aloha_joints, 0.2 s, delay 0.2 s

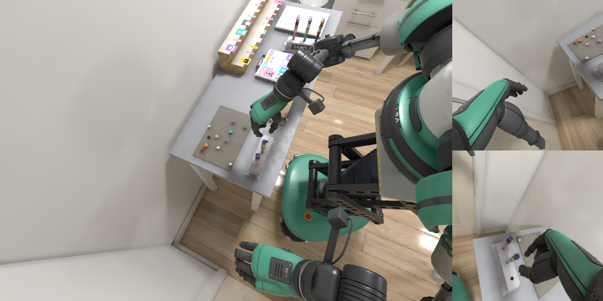R joints 47 25 -47 125 40 -95 38, 403 13 973, -10 7 -99, 86 50 -5, 10, tips 15 30 125, 15 64 126, 6 45 72, -10 39 65, -22 39 59. L joints -4 42 35 143 54 -102 16, 356 347 1017, 0 0 -100, -100 0 0, 96, tips 15 12 123, 21 -106 124, 4 -106 125, -13 -107 122, -28 -104 102. Torso joints 269. Base. Camera 405 320 1537, 17 -36 -92, -97 -22 -10
[-0.076, 0.727, 0.616, 2.492, 0.943, -1.775, 0.277, 1.00, 0.015, 0.012, 0.123, 0.021, -0.106, 0.124, 0.004, -0.106, 0.125, -0.013, -0.107, 0.122, -0.028, -0.104, 0.102, 0.816, 0.433, -0.815, 2.183, 0.698, -1.657, 0.670, 0.10, 0.015, 0.030, 0.125, 0.015, 0.064, 0.126, 0.006, 0.045, 0.072, -0.010, 0.039, 0.065, -0.022, 0.039, 0.059, 0.269, 0.000, 0.000, 0.000]

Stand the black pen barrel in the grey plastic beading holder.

[-0.076, 0.727, 0.616, 2.492, 0.943, -1.775, 0.277, 1.00, 0.015, 0.012, 0.123, 0.021, -0.106, 0.124, 0.004, -0.106, 0.125, -0.013, -0.107, 0.122, -0.028, -0.104, 0.102, 0.769, 0.551, -0.702, 2.063, 1.030, -1.632, 0.353, 0.10, 0.015, 0.030, 0.125, 0.015, 0.064, 0.126, 0.007, 0.045, 0.073, -0.010, 0.040, 0.066, -0.021, 0.039, 0.058, 0.269, 0.000, 0.000, 0.000]
